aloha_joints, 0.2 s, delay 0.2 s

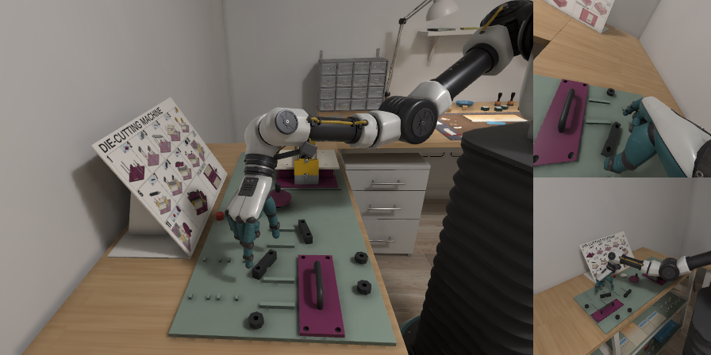R joints 57 -9 46 24 -76 -35, 663 -43 64, -11 13 -99, 73 69 0, 58, tips 15 -3 124, 15 96 125, 7 43 74, -10 40 66, -21 39 59. Torso joints 347. Base. Camera 772 442 455, -22 -87 -44, -96 27 -4
[0.996, -0.153, 0.804, 0.420, -1.329, -0.605, 0.60, 0.015, -0.003, 0.124, 0.015, 0.096, 0.125, 0.007, 0.043, 0.074, -0.010, 0.040, 0.066, -0.021, 0.039, 0.059, 0.347, 0.000, 0.000, 0.000]

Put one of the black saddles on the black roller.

[1.009, -0.151, 0.719, 0.428, -1.271, -0.632, 0.60, 0.015, -0.003, 0.124, 0.015, 0.096, 0.125, 0.007, 0.043, 0.074, -0.010, 0.040, 0.066, -0.021, 0.039, 0.060, 0.347, 0.000, 0.000, 0.000]
